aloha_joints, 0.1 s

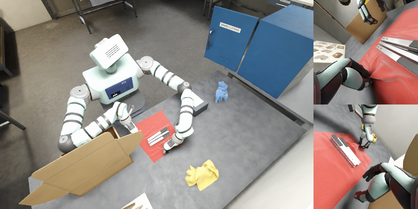R joints 93 51 -68 134 102 -116 135, 411 -64 72, -14 -1 -99, 99 7 -14, 39, tips 12 14 105, 18 65 106, 3 66 106. L joints 82 40 -60 70 129 -77 -31, 591 54 13, 0 -3 -100, 1 100 -3, 0, tips 13 -35 103, 18 -47 105, 3 -48 105. Torso joints 176. Base. Camera 884 -138 925, -54 28 -79, 54 84 -7
[1.432, 0.706, -1.053, 1.223, 2.247, -1.352, -0.534, 0.00, 0.013, -0.035, 0.103, 0.018, -0.047, 0.105, 0.003, -0.048, 0.105, 1.620, 0.895, -1.193, 2.334, 1.783, -2.023, 2.360, 0.49, 0.012, 0.014, 0.105, 0.018, 0.065, 0.106, 0.003, 0.066, 0.106, 0.176, 0.000, 0.000, 0.000]

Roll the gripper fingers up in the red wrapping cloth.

[1.441, 0.715, -1.051, 1.237, 2.251, -1.357, -0.518, 0.01, 0.013, -0.037, 0.103, 0.018, -0.044, 0.104, 0.003, -0.048, 0.105, 1.621, 0.895, -1.193, 2.336, 1.783, -2.024, 2.361, 0.49, 0.012, 0.013, 0.105, 0.018, 0.065, 0.106, 0.003, 0.066, 0.106, 0.176, 0.000, 0.000, 0.000]
